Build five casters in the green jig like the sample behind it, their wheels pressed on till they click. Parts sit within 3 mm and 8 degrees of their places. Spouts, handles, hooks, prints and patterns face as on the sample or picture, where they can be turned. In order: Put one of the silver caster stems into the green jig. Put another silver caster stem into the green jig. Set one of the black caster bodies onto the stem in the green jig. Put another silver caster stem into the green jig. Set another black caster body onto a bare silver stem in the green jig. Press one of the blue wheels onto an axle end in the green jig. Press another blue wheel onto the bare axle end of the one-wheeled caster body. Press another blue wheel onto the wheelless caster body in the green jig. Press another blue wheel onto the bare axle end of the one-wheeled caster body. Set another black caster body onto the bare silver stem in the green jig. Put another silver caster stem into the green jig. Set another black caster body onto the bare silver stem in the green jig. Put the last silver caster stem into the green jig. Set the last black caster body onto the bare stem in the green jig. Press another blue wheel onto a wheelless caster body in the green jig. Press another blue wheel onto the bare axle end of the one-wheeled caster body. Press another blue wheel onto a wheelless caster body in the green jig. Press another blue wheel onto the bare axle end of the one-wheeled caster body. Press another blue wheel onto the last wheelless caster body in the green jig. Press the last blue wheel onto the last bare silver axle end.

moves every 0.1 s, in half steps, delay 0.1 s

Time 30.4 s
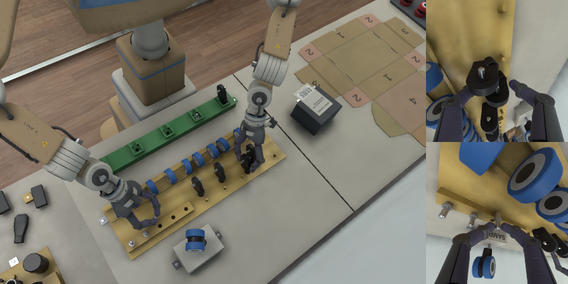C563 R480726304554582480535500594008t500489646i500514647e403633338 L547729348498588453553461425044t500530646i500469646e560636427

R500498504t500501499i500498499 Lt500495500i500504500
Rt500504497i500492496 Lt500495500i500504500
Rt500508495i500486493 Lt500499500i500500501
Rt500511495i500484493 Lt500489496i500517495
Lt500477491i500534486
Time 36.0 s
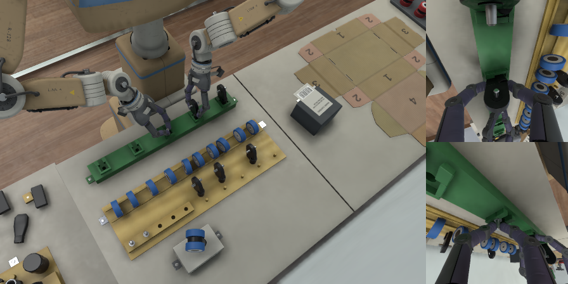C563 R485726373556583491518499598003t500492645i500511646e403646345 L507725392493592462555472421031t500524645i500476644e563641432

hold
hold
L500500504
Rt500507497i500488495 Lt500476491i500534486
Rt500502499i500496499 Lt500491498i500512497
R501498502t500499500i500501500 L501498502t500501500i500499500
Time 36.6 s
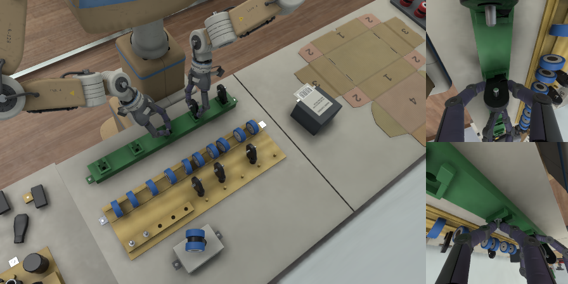C563 R485726373556583491518499598003t500491646i500511646e403646345 L507724392493592462555472421032t500524645i500475645e563641432

Rt500497500i500503500 L501498502t500503500i500497500
R501494502t500495500i500505500 L501496502t500505500i500496500
R499482503t500480500i500517500 L501488506t500518500i500483500
R498468504t500465499i500528500 L503476512t500517501i500482501
R507466492494494501500t500469500i500526500 L505458520i500487501e509476492
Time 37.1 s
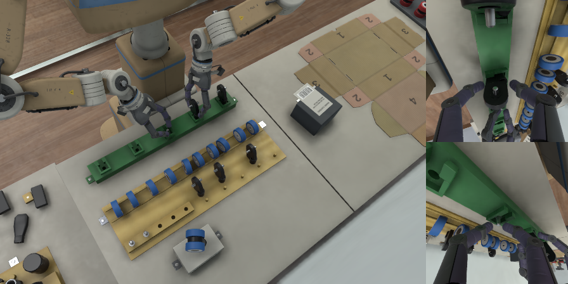C563 R485723373556583491518499598026t500479646i500521647e403645345 L507723393492592462555472421053t500536646i500465646e564641432

R515470475486488504500t500483500i500517500 L509442523t500504500
R521480469478482506500 L525436515497500499500
R520490470473478506500t500501500 L544444504494502497500
R521496465472474507500t500501500 L558470485488502495500
R524498461472474507500 L568500465484502496500
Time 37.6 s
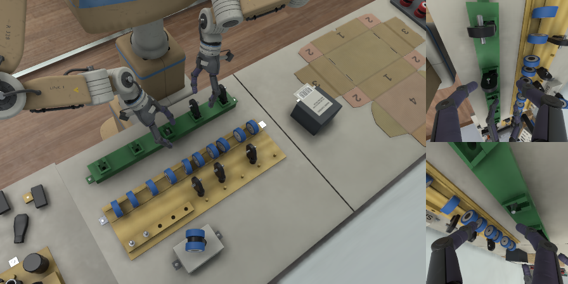C563 R490718365554583485501518598070t500456646i500543647e408640341 L515709394493590458554468422070t500543646i500456646e572632433

R528498456472474507500 L575518454481502495500
R528498456471476505500e534482492 L575524454481504495500
R527498454469476506500 L574526452481504495500
R527498454471476505500 L572524453481502495500e530500540
R524498458473476506500 L565520457484502496500
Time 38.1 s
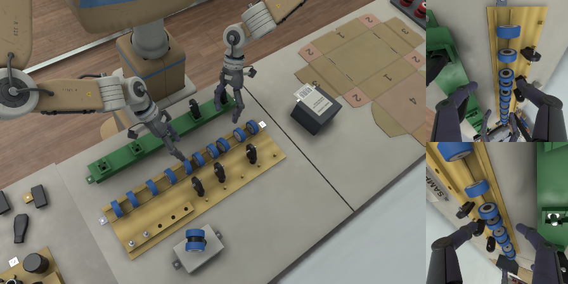C563 R496718353554581476480540589070t500456646i500543647e415636339 L533715383496584446551455427070t500543646i500456646e582634445

R521498460475478505500 L555516463486502496500
R514498473481486504500 L539510475489502497500
R509496483488492503500 L524506486492502498500
R503496494
R499498498498498501500 L503500501
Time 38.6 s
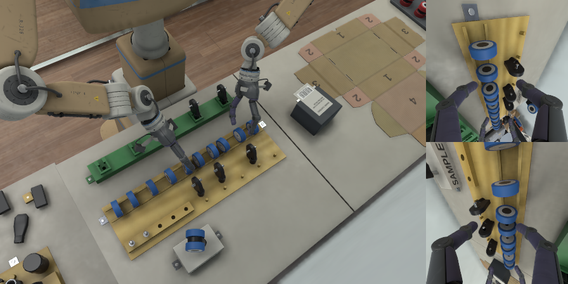C563 R501718345554578470466553577070t500456646i500543647e419634338 L544718375497579439548447430070t500543646i500456646e585634450

hold
hold
L498496501
hold
hold
hold
R498498501
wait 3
R501514502t500505500i500495500 L498514501t500495500i500505500
R500530500 L497532499
